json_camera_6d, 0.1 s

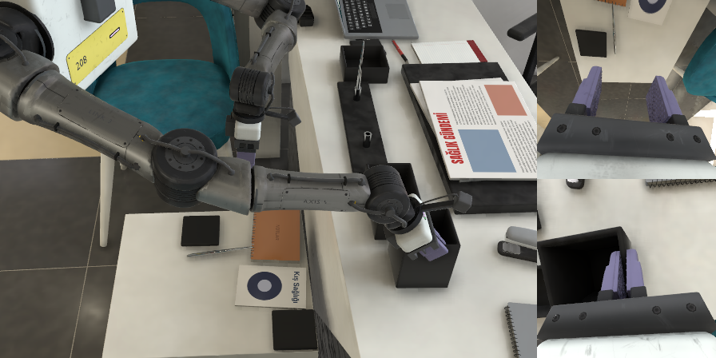R 297 124 1124, 62 57 53, 2 67 -74, 6. L -50 -52 1397, -8 80 59, -2 59 -80, 58. Base. Camera 1707, 1 -74 -67
{"right": {"position": [0.297, 0.124, 1.124], "rotation": [0.782, -0.469, -0.410, 0.015, 0.673, -0.739], "gripper": 0.006}, "left": {"position": [-0.050, -0.052, 1.397], "rotation": [0.997, 0.071, 0.032, -0.016, 0.594, -0.805], "gripper": 0.058}, "base": [0.000, 0.000, 0.000]}

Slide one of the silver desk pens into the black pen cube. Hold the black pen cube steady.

{"right": {"position": [0.298, 0.125, 1.123], "rotation": [0.782, -0.468, -0.411, 0.015, 0.674, -0.739], "gripper": 0.000}, "left": {"position": [-0.072, -0.014, 1.433], "rotation": [0.983, 0.120, 0.138, 0.037, 0.609, -0.792], "gripper": 0.058}, "base": [0.000, 0.000, 0.000]}
